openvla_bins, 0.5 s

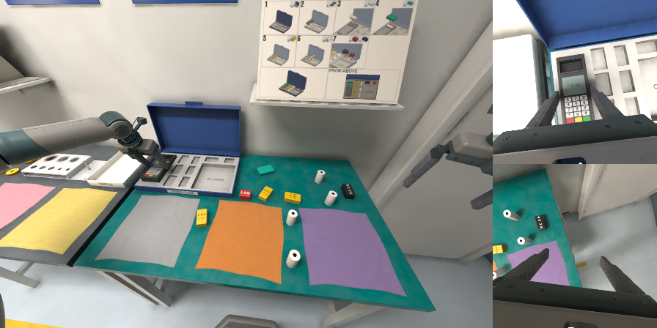R 513 74 439, 9 66 75, 86 33 -40, 128. L -403 5 752, 4 49 87, 99 7 -8, 77. Base. Head 6 40. Camera 550, 0 -76 -65

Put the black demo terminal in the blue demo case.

128 128 128 128 128 128 255 128 131 130 129 128 128 186 128 128 128 128 128
